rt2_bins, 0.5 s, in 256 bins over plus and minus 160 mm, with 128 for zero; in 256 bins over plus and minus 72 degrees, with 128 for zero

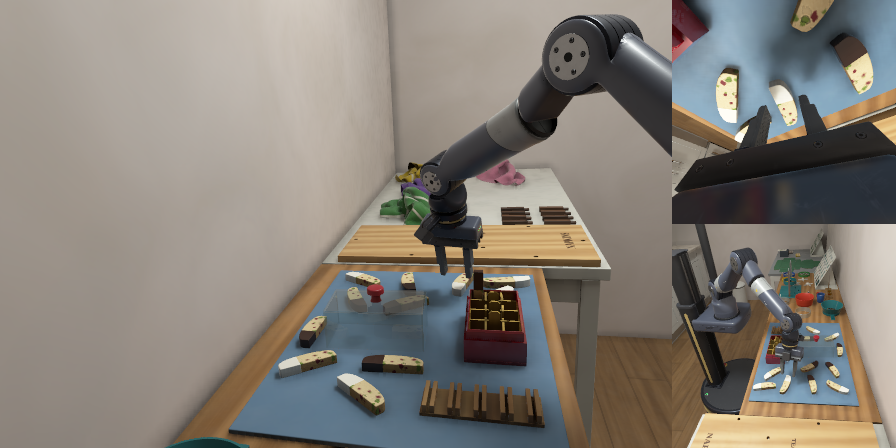R 522 -413 60, -4 -28 -96, 99 -15 0, 42. Base. Camera 360 604 463, 37 -89 -27, -93 -36 -8

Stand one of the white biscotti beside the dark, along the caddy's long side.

0 127 127 103 128 128 129 158 128 128 128
